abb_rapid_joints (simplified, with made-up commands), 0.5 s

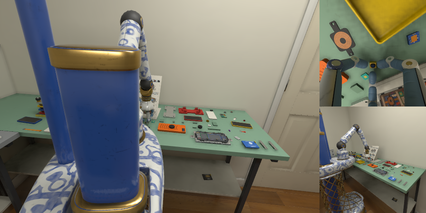R joints 2 42 -12 121 22 19 -46, 437 -84 12, 0 -1 -100, 97 24 0, 23, tips 0 -20 132, 17 9 132, -17 9 132. Torso joints 590. Base. Camera -449 -80 504, 91 -9 -40, -7 -100 5
MoveAbsJ [1.9,41.9,-11.9,120.6,22.4,19.3,-45.7], v10, fine, tool0;
g_MoveTo 23.3;
Set_thumb [0.0,-20.3,132.4];
Set_index [16.9,9.4,132.2];
Set_middle [-16.8,9.5,132.2];
Set_torso [589.6];
Set_base [0.0,0.0,0.0];

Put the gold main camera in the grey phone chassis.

MoveAbsJ [2.9,43.9,-10.7,120.1,22.8,17.6,-46.1], v30, fine, tool0;
g_MoveTo 23.7;
Set_thumb [0.0,-20.4,132.4];
Set_index [17.1,9.5,132.3];
Set_middle [-17.1,9.6,132.4];
